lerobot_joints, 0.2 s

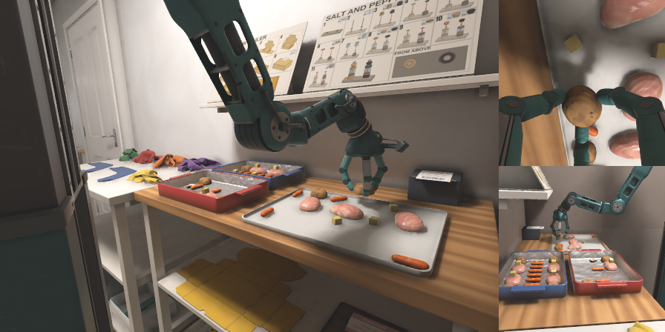R joints -13 22 84 -18 -66 -152, 576 77 58, 7 1 -100, -97 23 -6, 45, tips 0 -31 152, 25 15 152, -28 16 152. Torso joints 777. Base. Camera -15 -389 270, 45 87 -19, 88 -46 -5
{"j1.pos": -12.6, "j2.pos": 22.0, "j3.pos": 83.6, "j4.pos": -18.3, "j5.pos": -65.8, "j6.pos": -152.2, "grip.pos": 30, "thumb_x.pos": 0.0, "thumb_y.pos": -30.5, "thumb_z.pos": 152.2, "index_x.pos": 25.2, "index_y.pos": 14.6, "index_z.pos": 152.0, "middle_x.pos": -28.3, "middle_y.pos": 16.3, "middle_z.pos": 152.0, "t1.pos": 776.7, "forward.pos": 0.0, "left.pos": 0.0, "turn_left.pos": 0.0}

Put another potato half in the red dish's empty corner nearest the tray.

{"j1.pos": -19.3, "j2.pos": 20.9, "j3.pos": 87.7, "j4.pos": -24.4, "j5.pos": -72.1, "j6.pos": -145.3, "grip.pos": 20, "thumb_x.pos": 0.0, "thumb_y.pos": -24.7, "thumb_z.pos": 150.8, "index_x.pos": 17.0, "index_y.pos": 10.0, "index_z.pos": 149.3, "middle_x.pos": -20.3, "middle_y.pos": 11.9, "middle_z.pos": 149.4, "t1.pos": 776.7, "forward.pos": -0.1, "left.pos": 0.0, "turn_left.pos": 0.0}
